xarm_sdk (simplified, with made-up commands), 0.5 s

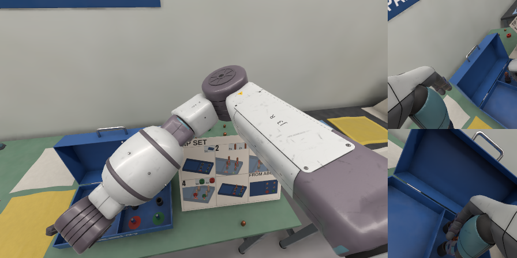R 468 190 77, 6 -6 -100, 99 -10 7, 3, tips 22 46 152, 30 67 154, 5 71 154. L 487 496 357, 1 1 -100, -90 44 -1, 119, tips 22 14 152, 30 -130 154, 6 -130 154. Base. Head -10 42. Camera 199 -14 649, 73 -13 -67, -17 -98 0
right.set_servo_cartesian([468.1, 190.0, 77.0, 176.0, 3.0, 84.0])
right.set_gripper_position(20)
right.move_thumb(21.8, 45.7, 152.4)
right.move_index(29.8, 66.6, 153.6)
right.move_middle(5.5, 71.2, 154.1)
left.set_servo_cartesian([487.3, 496.2, 356.7, -179.4, 0.7, -116.3])
left.set_gripper_position(850)
left.move_thumb(21.5, 13.7, 151.9)
left.move_index(29.9, -129.6, 153.6)
left.move_middle(5.8, -130.1, 154.5)
base.move(0.0, 0.0, 0.0)
head.move(-10.0, 41.9)

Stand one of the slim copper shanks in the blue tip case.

right.set_servo_cartesian([468.1, 190.1, 67.5, 176.0, 3.0, 84.1])
right.set_gripper_position(0)
right.move_thumb(19.2, 56.8, 148.5)
right.move_index(29.1, 63.3, 152.4)
right.move_middle(6.4, 62.1, 149.5)
left.set_servo_cartesian([487.1, 496.1, 356.9, -179.4, 0.7, -116.3])
